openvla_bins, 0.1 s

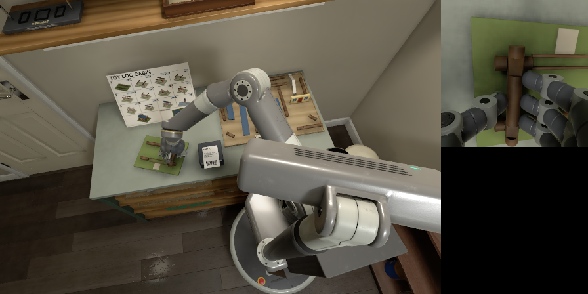R -241 35 1220, -16 39 91, -96 -27 -6, 14, tips 0 -20 175, 30 17 178, 0 17 178, -30 17 178. Base. Camera 1137, -7 -45 -89

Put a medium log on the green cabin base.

128 128 128 128 128 128 19 128 122 130 128 131 129 128 131 129 128 131 129 128 128 128
